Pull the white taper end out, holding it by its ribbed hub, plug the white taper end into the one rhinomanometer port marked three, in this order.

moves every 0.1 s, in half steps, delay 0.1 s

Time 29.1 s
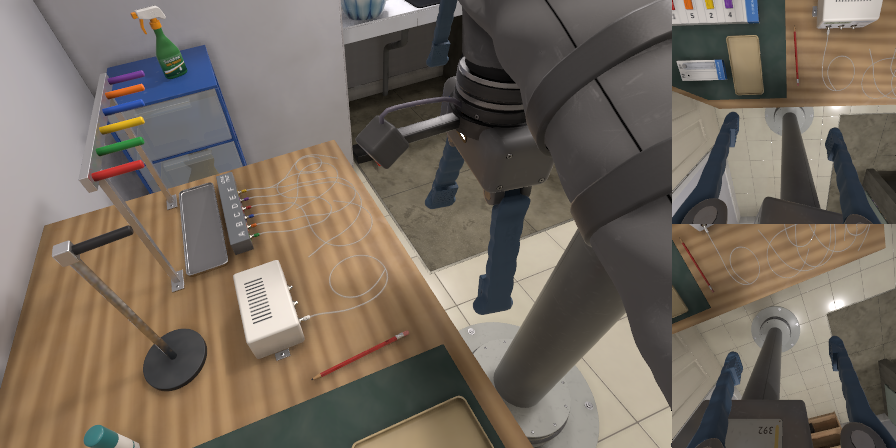C547 R536571383500600500485500599124e534529463 L525580311500600500485500599124e543543234

hold
R493506495
R484516488499498502500
R469534475497498505500
R452552461494496508500
R437566450493496510500
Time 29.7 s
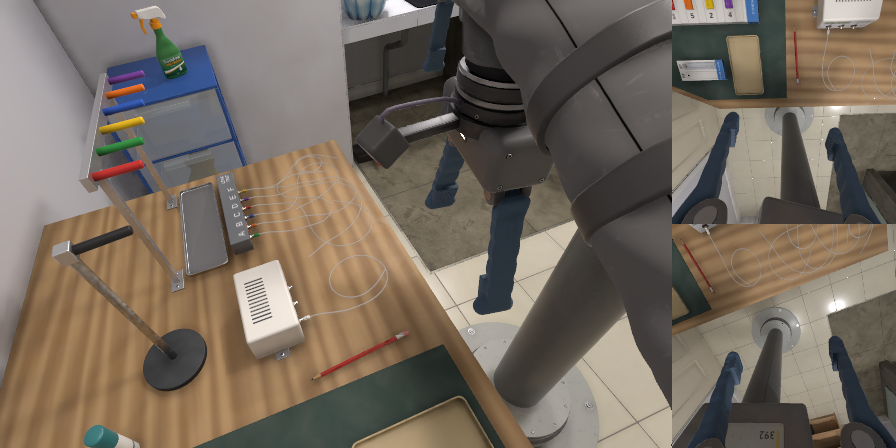C547 R534574381499600499484501599124e533530462 L525580311500600500484500599124e543543234

R427576443493494510500
R425580439492494511500
R424582438492494511500
R424582438489494512500
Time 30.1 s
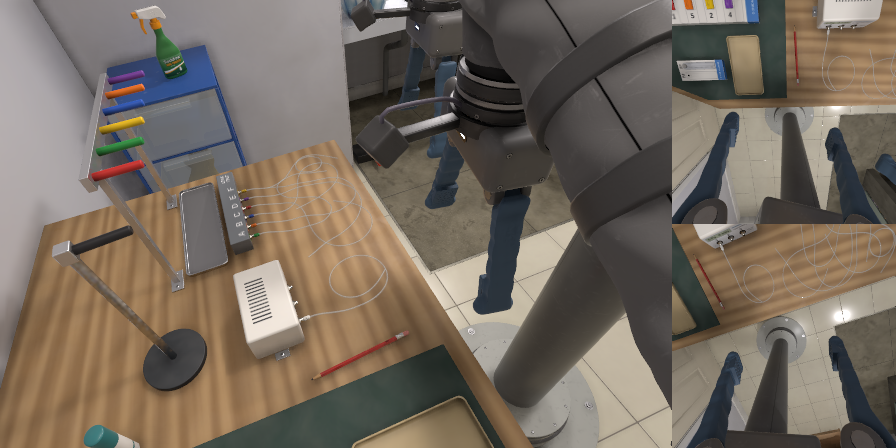C547 R521588371494600495481504598124e527539455 L525580311500600500484500599124e543543235

R421582439489494512500e476562465
R421582439489494512500e477564464
R421582439491494513500e478564462
R422582437491494513500
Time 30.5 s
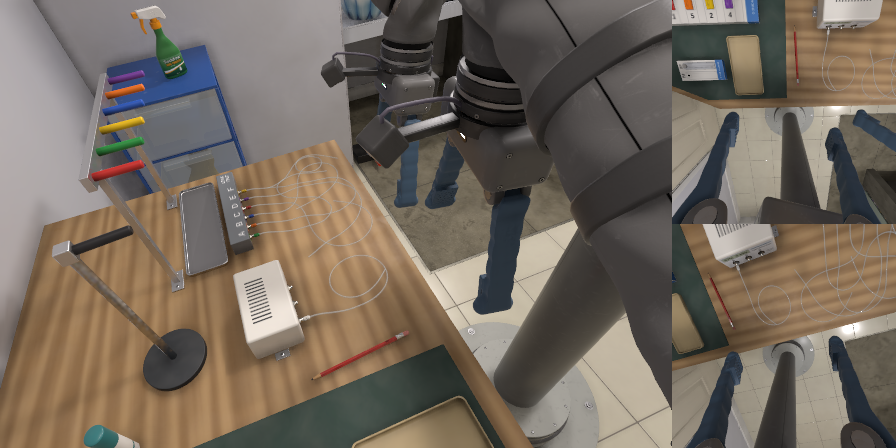C547 R510600362489599490477507597124e523546450 L525580311500600500484500599124e543543235

R424582438491494513500
R422582437491494513500
R422580437491494513500
R424578441491494513500
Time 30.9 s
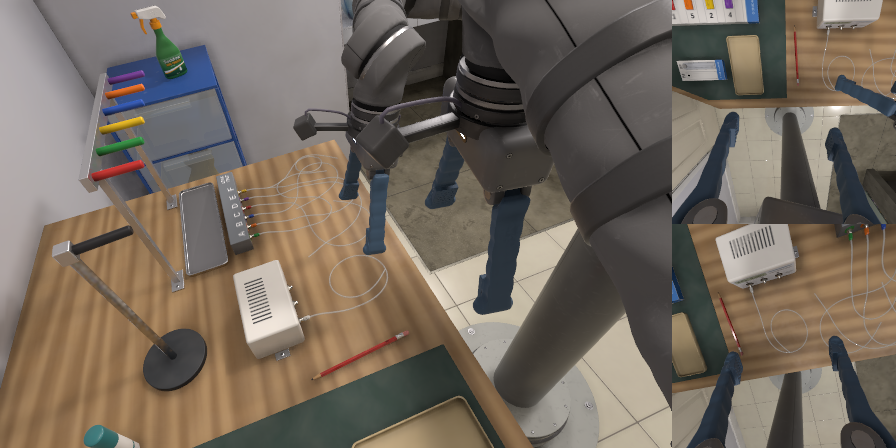C547 R497614351483598485473510596124e520556443 L525580311500600500484500599124e543543235

R429574444492494511500
R439566451492494511500e497556463
R447554457493496510500e499550467
R460540469494498508500
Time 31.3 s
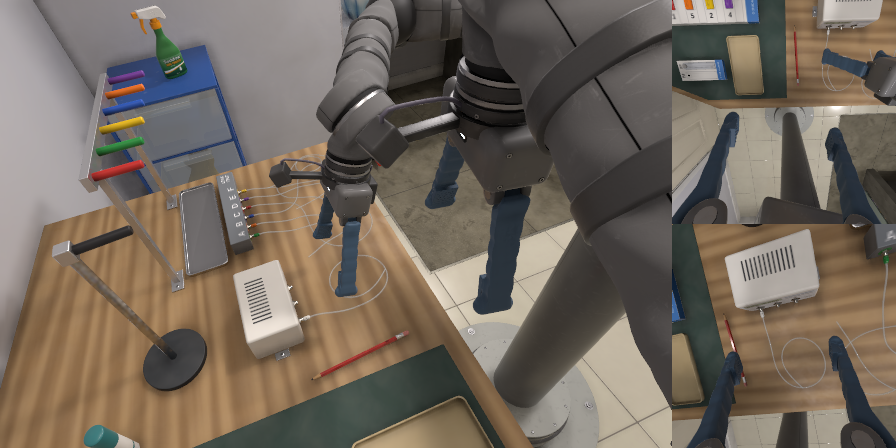C547 R485626342478596481469512594124e519565435 L525580311500600500484500599124e543543235

R472526480
R484514488
hold
R497502498
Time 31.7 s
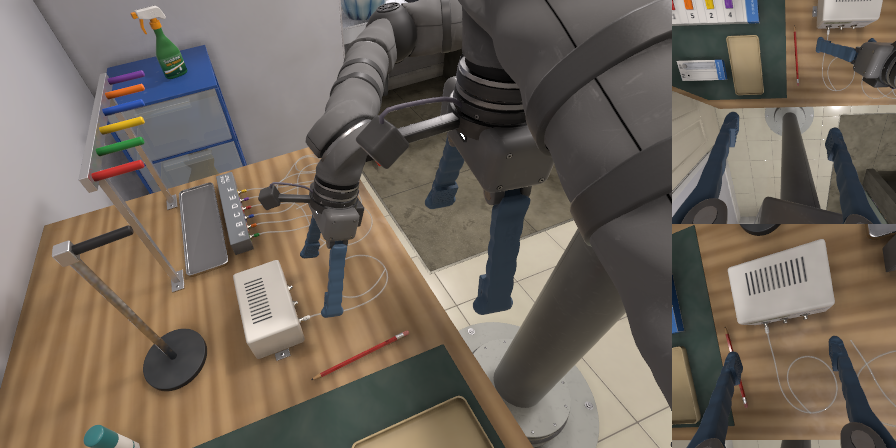C547 R479632337476594478468513594124e519570432 L525580311500600500485500599124e543543235

hold
hold
R499504494500498500460
R499508487500498500460
R500516480500498500460
